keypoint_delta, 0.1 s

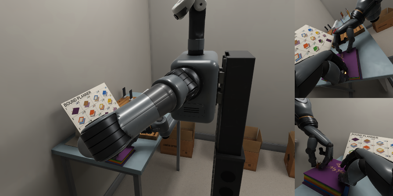R -149 582 882, -60 73 -34, -80 -51 32, 19, tips 17 30 123, 25 65 125, 6 65 125, -13 40 66. L -186 587 790, 0 100 0, 1 0 -100, 10, tips 16 -33 124, 25 -60 125, 6 -60 125, -13 -40 67. Base. Camera 639, -2 35 94, 100 5 0

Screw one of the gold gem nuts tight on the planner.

R499509500518512496484492508t493479501i500500500m500500500r500500500 L499501501500500504500500495t500500499i500505500m500499500r500500499 B500500500
